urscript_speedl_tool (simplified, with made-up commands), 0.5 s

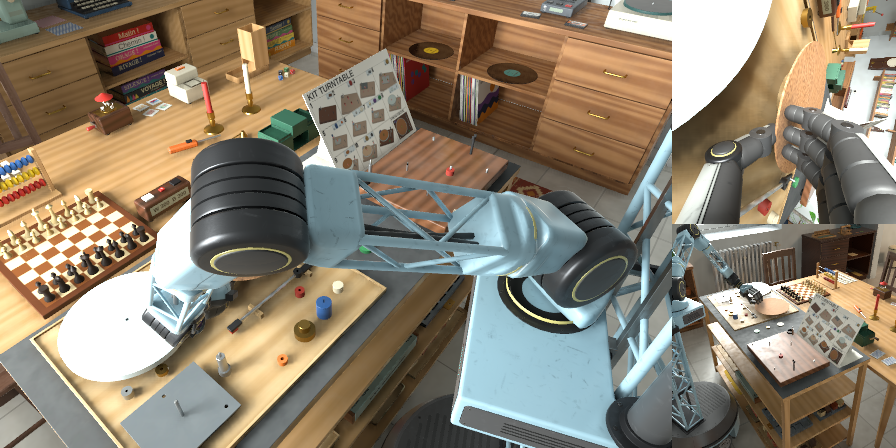R -264 839 750, 13 54 83, 8 -84 53, 1, tips 0 -16 176, 30 9 176, 0 9 176, -30 8 176. Base. Camera 1709, -1 67 74, 100 1 0

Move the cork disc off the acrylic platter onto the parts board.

speedl(in_tool([0.000, 0.000, 0.000, 0.00, 0.00, 0.00]), a=5)
rq_move(250)
set_thumb([0.000, -0.041, 0.018])
set_index([0.000, 0.023, 0.010])
set_middle([0.000, 0.023, 0.010])
set_ring([0.000, 0.020, 0.006])
set_base([0.000, 0.000, 0.000])
